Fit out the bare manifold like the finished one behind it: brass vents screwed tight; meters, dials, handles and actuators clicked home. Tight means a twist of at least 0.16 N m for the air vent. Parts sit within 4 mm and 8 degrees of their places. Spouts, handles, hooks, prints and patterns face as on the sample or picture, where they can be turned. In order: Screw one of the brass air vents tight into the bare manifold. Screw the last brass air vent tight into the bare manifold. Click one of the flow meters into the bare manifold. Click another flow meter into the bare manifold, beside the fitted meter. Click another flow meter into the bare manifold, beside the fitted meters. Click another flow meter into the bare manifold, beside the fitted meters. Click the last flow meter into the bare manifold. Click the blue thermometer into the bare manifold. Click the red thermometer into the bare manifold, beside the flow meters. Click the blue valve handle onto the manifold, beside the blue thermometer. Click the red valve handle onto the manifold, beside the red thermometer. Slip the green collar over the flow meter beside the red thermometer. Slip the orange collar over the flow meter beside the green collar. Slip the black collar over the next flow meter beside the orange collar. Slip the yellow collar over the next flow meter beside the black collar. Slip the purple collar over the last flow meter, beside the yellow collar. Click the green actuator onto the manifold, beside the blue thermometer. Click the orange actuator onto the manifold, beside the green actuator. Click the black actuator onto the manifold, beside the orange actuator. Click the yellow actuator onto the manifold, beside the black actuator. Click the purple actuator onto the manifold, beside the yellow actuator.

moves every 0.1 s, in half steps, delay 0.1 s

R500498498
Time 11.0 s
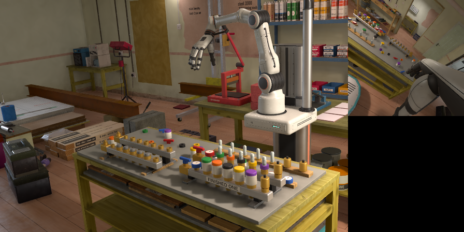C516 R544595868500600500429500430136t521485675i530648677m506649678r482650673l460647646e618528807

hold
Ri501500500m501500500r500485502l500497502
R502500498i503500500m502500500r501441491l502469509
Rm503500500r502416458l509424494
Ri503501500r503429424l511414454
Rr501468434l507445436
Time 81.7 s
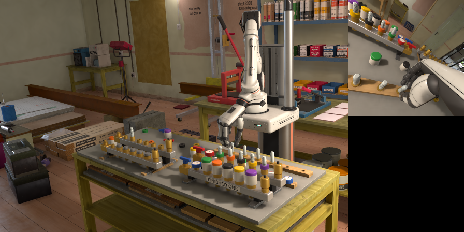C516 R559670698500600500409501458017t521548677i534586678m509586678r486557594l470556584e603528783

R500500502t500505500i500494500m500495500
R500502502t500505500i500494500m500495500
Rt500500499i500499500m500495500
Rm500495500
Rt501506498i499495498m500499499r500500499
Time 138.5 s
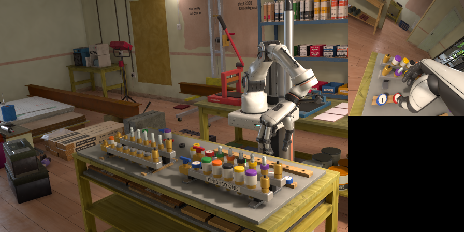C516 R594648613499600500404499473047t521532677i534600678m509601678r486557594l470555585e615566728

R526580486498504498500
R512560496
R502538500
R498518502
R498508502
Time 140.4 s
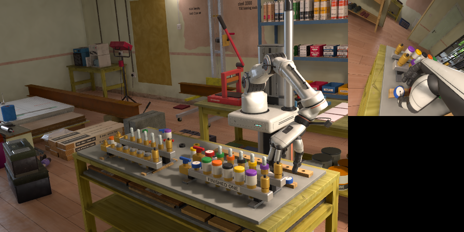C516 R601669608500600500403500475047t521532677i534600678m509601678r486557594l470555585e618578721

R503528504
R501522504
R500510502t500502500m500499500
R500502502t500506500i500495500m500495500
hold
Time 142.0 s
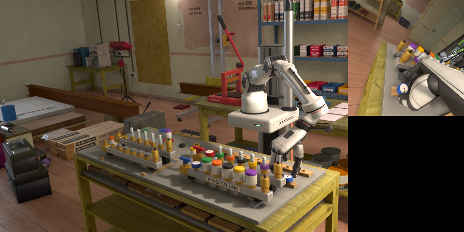C516 R602672608500600500403500475033t521540676i533595678m509593678r486557588l470557579e619581720

R480408515500492500500t501517496i499490498m499492497r500501496l500501497
R463406524500492500500t502520494i499489497m499491496r500501496l500501497
R445414537500494500500t502521494m499490496r499501496l500501497
R430428546t502522494i498488497
R419442551r499502498l500501498
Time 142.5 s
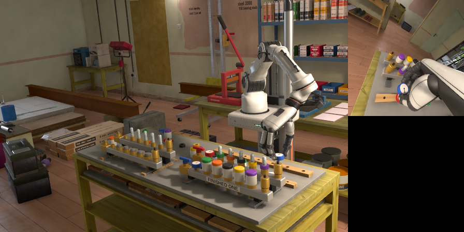C516 R592650614500600500405500469032t521540676i534594678m508593677r486558582l470558574e614564729

R413454554l500501499
R412466557r500502499
R410472559
R410478559
R410484559500502500500
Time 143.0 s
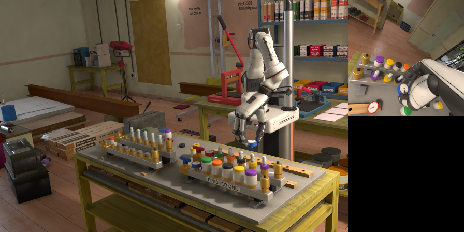C516 R567640629500600500405500469032t521540676i533594678m508593677r486560580l469559573e604548743

R408490559500504500500
R408492559
R408492559500504502500
R408492561
R407492561500504502500
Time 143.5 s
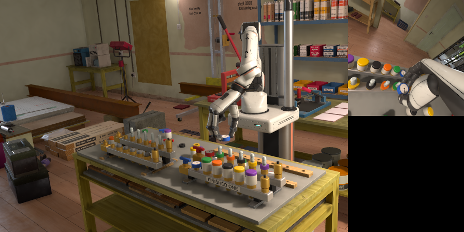C516 R542638645500600500404500471032t521540676i533594678m508593677r486560580l469559573e596541753

R406492559500504502500
R410492557500504500500
R410492559500506502500
R405492562500506502500
R406492559
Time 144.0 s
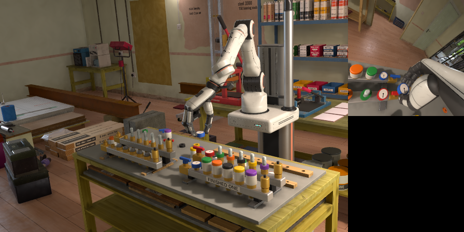C516 R516636660500600500403500475032t521540676i533594678m508593677r486560580l469559573e589538761

R410492559500504502500
R408492561500504502500
R406492559500504502500
R408494559
R410494557500504502500
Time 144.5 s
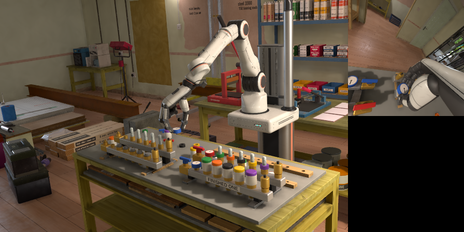C516 R490635676501600500403501478032t521540676i533594678m508593678r486560580l469559573e581538766

R408494559
R408494559498502502500
R410492559
R408492559500502502500
R408492559
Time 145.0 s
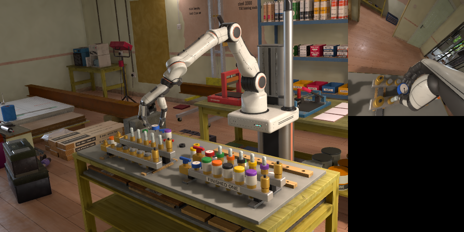C516 R464634692500600500402500479032t521540676i533594678m508593678r486560580l469559573e571540769

R410494557
R410496557
R410498559
R408500559498500502500
R410506557
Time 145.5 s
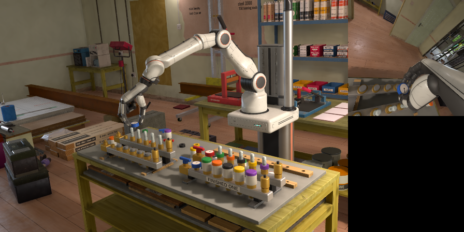C516 R438633708501600501402501480032t521540676i533594678m508593678r486560580l469559573e558548771

R412512557
R413522554498498502500
R415530554
R423548549500496502500
R439564538500494502500
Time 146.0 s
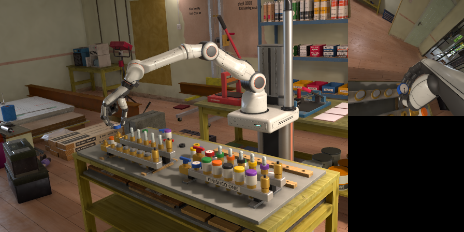C516 R413639723501600500402501478032t521540676i533594678m508593678r486560580l469559573e541562774

R461564524498494502500
R483548511
R498528502
R504514497
R504504497500500502500
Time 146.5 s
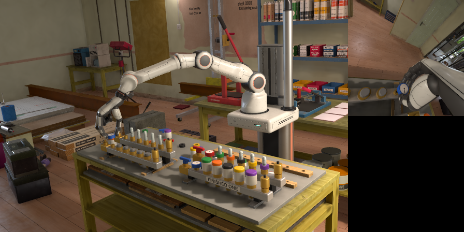C516 R406653728501600500403501474032t521540676i533594678m508593678r486560580l469559573e533574776

R504500497
hold
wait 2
Rt502521494i498487496m500491497r499501499
hold
R506498499
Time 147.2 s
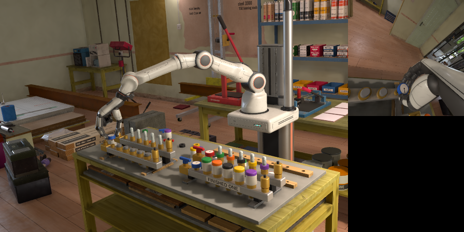C516 R406653727500600500403500474032t521540676i533594678m508593678r486560580l469559573e533574775

R506498497
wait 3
R502496502
hold
hold
R502504502
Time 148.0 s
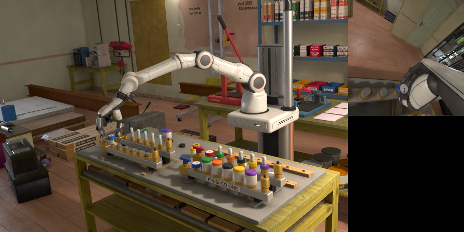C516 R406653727500600500403500474032t521540676i533594678m508593678r485561580l469560572e533573775

R500512502
R500518502
R502520502500502500500
R504520499
R502516500
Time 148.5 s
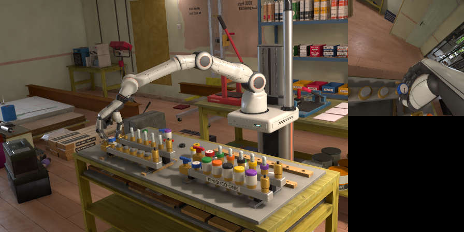C516 R406657727500600500403500475032t521540676i533594678m508593678r485561580l469560572e532575775

R502508500
R502502502
hold
hold
R504508501t502526493i499485496m500490497
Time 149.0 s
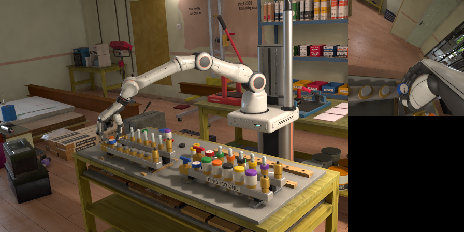C516 R406660727500600500403500475032t521540676i533594678m508593678r485561580l469560572e532576775

R504514501t503534489i498481494m500486495
R504518501t504535488i498480494m500485494
R504520501t504536488i497479494m500483494
R504524501500500500500
R505522503t505536487m499484494
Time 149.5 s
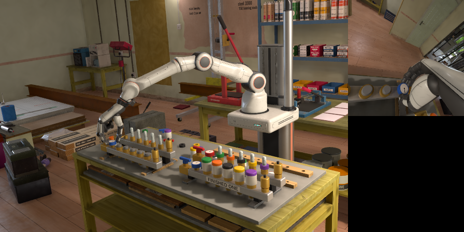C516 R406662727500600500403500475031t520540676i534593678m509592677r485561580l469560572e532576775

R507528503
R507532503
Rt505537487i497482494m499483493
hold
hold
R505518503
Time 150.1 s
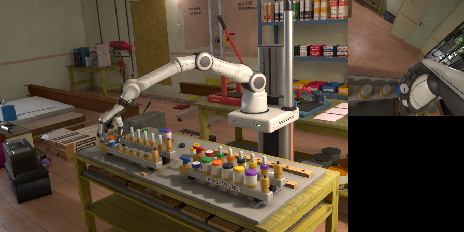C516 R406662727499600499403498475031t520540676i534593678m509592677r485561580l469560572e532576775

R502506502
R502498502
R502492502
hold
R502492502
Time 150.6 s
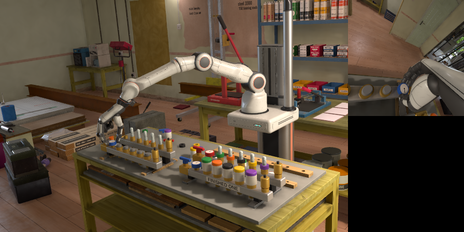C516 R406662727500600500403500475031t520540676i534594678m508592677r485561580l469560572e532576775

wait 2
R502494502t502519495i499491498m500491497
R502496502t499500500i500499500m500499500
Rt500499500i500501500m500501500
Rt500499500i500502500m500502500
Rt500499499m500502499
Rt500498500i500502500m500502500
Rt500495500i499505500m500504500r500499502l501497503
R502496500t501496500r501497509l500498504
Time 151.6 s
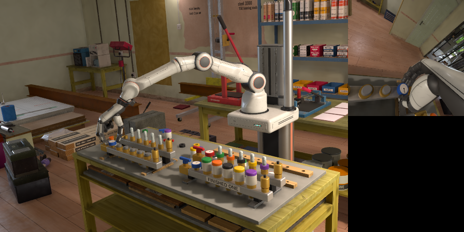C516 R406662727500600500403500475037t520537676i534597678m509595677r485561580l469560572e532576775

R502486500t501498500i500502500r500499507l501497508
R504470499i500499500m500501500r500499504
R512442496500504500500r500500503l501500504
R526426488500508500500t500499500i500501500m500502500r500500503l501500502
R550428472500508500500i500501500r500500503l500500503
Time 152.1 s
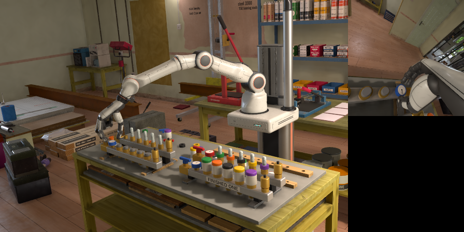C516 R406655727500600499403500476044t521534676i534600678m509599678r486558588l469556581e533573775

R573444460502506500500r500500503
R586458452502506500500r500500503l500500502
R593468447502506498500r500499502
R593480447502504498500r500499502
R595486446502504498500
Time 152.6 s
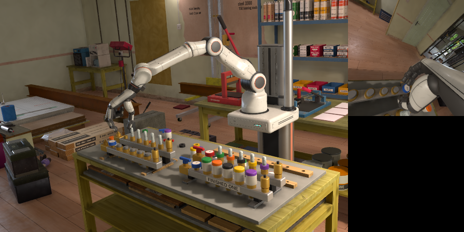C516 R425641716499600499401499483046t521533676i534601678m509600678r486558593l469556584e548555772

R593490449
R595492446502502498500
R597496446
R597498446502502498500
R595500446
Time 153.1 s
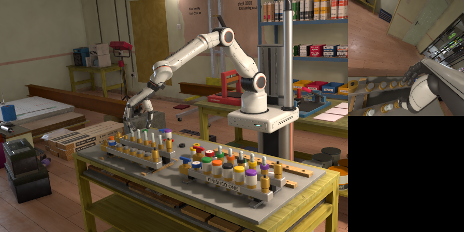C516 R450638701499600500401499486046t521533676i534601678m509600678r486557594l469556584e563544770

R593500447
R595500446500500498500
R593500449
R595500448
R593500449
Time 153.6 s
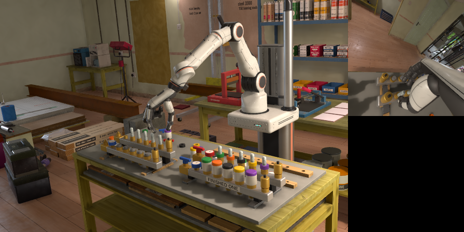C516 R476638686499600499401499487046t521533676i534601678m509600678r486557594l469556584e575539767

R593500447
R591500449
R593500449
R593498447
R591498449502498498500
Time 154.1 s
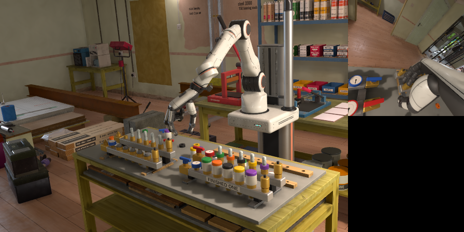C516 R502639672499600500401499487046t521533676i534601678m509600678r486557594l469556584e584538764

R591498449
R591498447500498498500
R591500449
R591500451500498498500
R593498449500496498500
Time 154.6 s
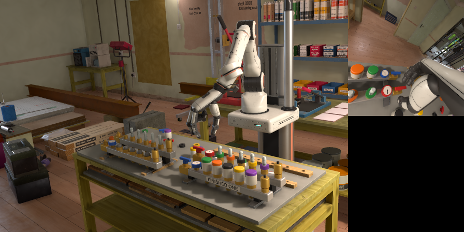C516 R527639657499600500401499486046t521533676i534601678m509600678r486557594l469556584e592539758

R591500449
R589502449
R587504452
R589506451
R589512449
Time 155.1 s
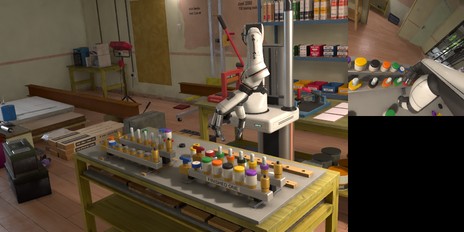C516 R552639642499600500401499485046t521533676i534601678m509600678r486557594l469556584e599543749

R589520449
R586530452
R584538454
R575552460498502498500
R565566465498506498500
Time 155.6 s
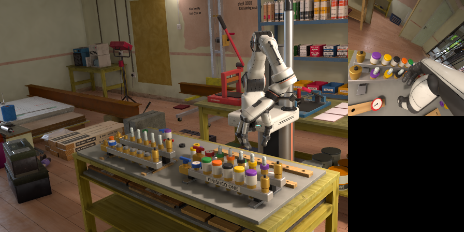C516 R577646628500600501401500485046t521533676i534601678m509600678r486557594l469556584e608553737

R549578476500508498500
R530578485500508500500
R513562494498506500500
R504538499
R501518504
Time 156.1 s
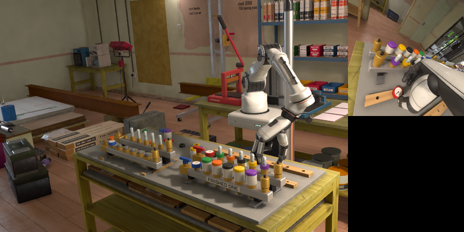C516 R588666621499600501400499492046t521533676i534601678m509600678r486557594l469556584e614568727

R501506504
hold
hold
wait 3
R499498504
R497498505
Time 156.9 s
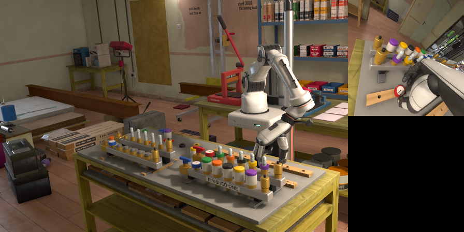C516 R589669622500600500400500492046t521533676i534601678m509600678r486557594l469556584e614568726

hold
hold
hold
R500508502
R500518502
R500526502500502498500
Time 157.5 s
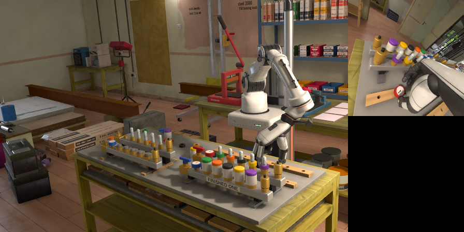C516 R588669622500600500400500492046t521533676i534601678m509600678r486557594l469556584e613568726

R501524504
R499516504500500500500
R500506502t500502500i500497500m500498500
R500500502t500504500i500495500m500495500
R501500504i500495500
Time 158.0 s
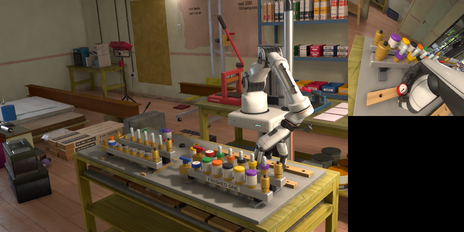C516 R588675622500600500400500492046t521533676i534600678m509600678r486557594l469556584e613571725

R501500504t500504500i500495500m500495500
R500500502t500503500i500495500m500495500
Rt500498500i500499500
Rm500495500
Rt501504499i499497499m500499499
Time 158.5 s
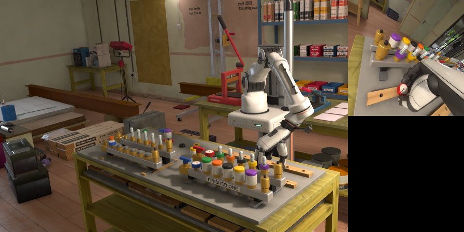C516 R588676622500600500400500492036t521536676i534594678m509593678r486557594l469556584e613571725

Rt501513498i499492498m500496498r500500497l501500498
Rt501512498i499493499r500500496l501501496
Rt501512498m500495499r500500496
Rt501513497i499492498m500494498r500500496l501501496
Rt502515497i499491498m500493498r500500496l501501497
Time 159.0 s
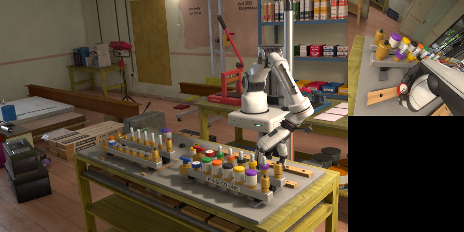C516 R588676622500600500400500492033t521538676i534593678m509592677r486557590l470557581e613571724

Rt502516496i499490497m500492497r500501496l501501497
Rt502517496r500501496l500501497
Rr500501496l500501497
R500496502t502518496r500501496l500501497
R500484502i498490497r499501496l500501497
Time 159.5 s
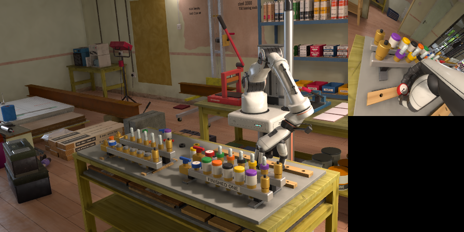C516 R588676622500600500400500492032t521538676i534592678m509591677r486558584l470558576e613571724

R499468504t502519495r499501497
R495442507498492500500i498489497m499492497r499502498
R486422512500484500500t502520495l500500499
R466414528500480500500t502521495i499488497m500491497r500502499
R448422541500480500500t503522495m500490497
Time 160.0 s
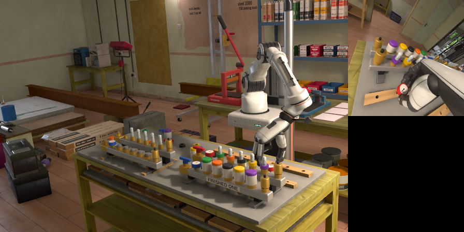C516 R587664623500600500401500486032t521538676i534592678m508591677r485560580l469560573e612563729

R433434551500480498500t503522494
R426446556500482500500
R421458561500484500500
R419464564500486500500
R417470564500486500500
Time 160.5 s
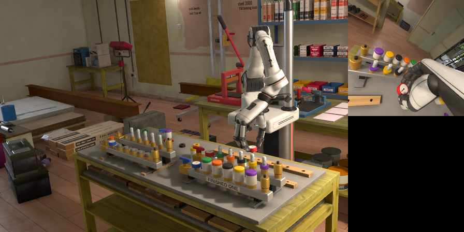C516 R569648636501600500405500468032t521538676i535592678m509591678r486561579l469560572e604544747

R417476564500486502500
R413480566500488502500
R413484566500488500500
R413486564500488500500
R415486564500488500500
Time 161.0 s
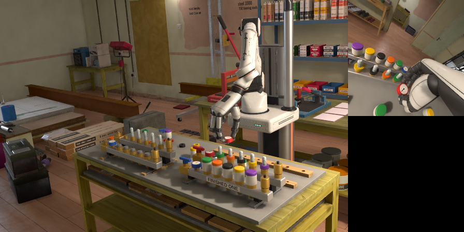C516 R545642653501600500411500455032t521538676i535592678m509591678r486561579l469560572e597535763

R415486566500488502500
R415486566500488502500
R413488566500488500500
R415488566500488500500
R419488564500490500500
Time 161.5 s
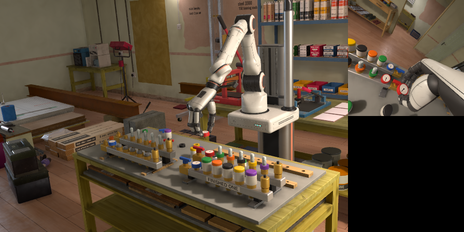C516 R521640670501600500417501444032t521538676i535592678m509591678r486561579l469560572e592531774

R422486559500490502500
R426488556500490502500
R432490553500490502500
R435490551498490502500
R435490551498490502500i497487496
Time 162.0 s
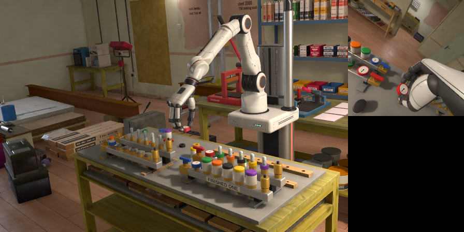C516 R500637686501600500423501436032t521538676i535592678m509591678r486561579l469560572e586531780

R435490551500490500500
R433490551500490500500
R430488554500490502500
R424490559500488502500
R421488561500486500500
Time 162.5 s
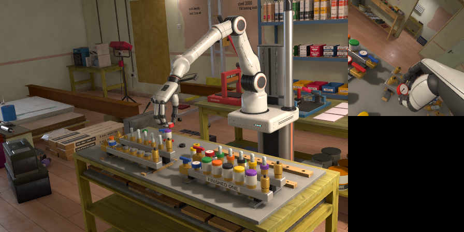C516 R481635700500600500430500429032t521538676i534593678m509591678r486561579l469560572e579533782

R415488566500486500500
R415488564498486500500
R415490564498486502500
R415494566500484502500
R415496566500484500500
